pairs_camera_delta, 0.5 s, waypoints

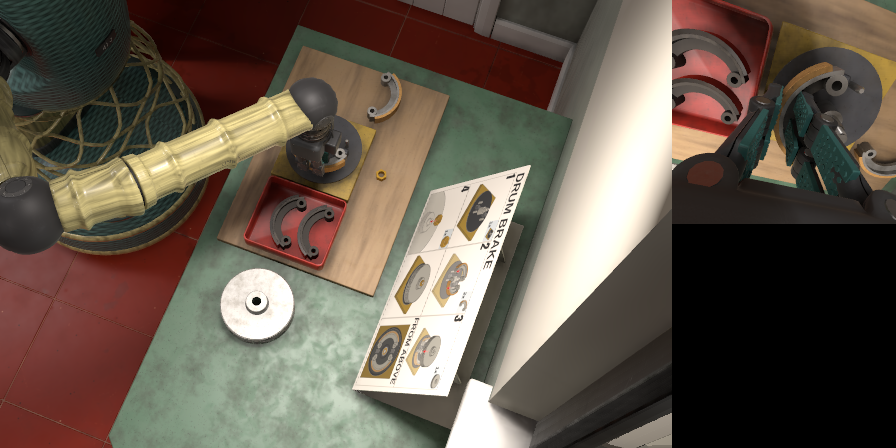R -42 -120 1803, -1 33 94, 35 -88 31, 15. Camera 1766, 1 -34 -94

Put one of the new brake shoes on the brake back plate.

position x=+0 y=+4 z=+11 rotation rx=+0.1 ry=+0.0 rz=+0.0 grip=-15
